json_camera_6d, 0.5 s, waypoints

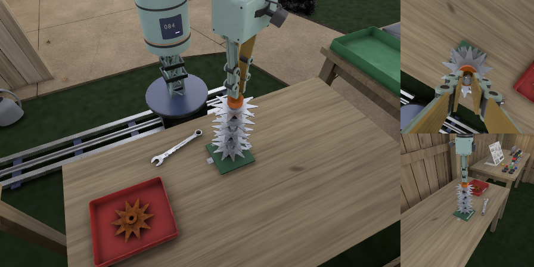R 97 -126 622, 4 62 79, -67 60 -44, 18. Camera 741, -4 -62 -79
{"arm": {"position": [0.097, -0.126, 0.622], "rotation": [0.739, 0.511, -0.439, -0.673, 0.598, -0.436], "gripper": 0.018}}

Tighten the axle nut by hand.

{"arm": {"position": [0.097, -0.126, 0.621], "rotation": [0.519, 0.655, -0.549, -0.854, 0.430, -0.294], "gripper": 0.033}}
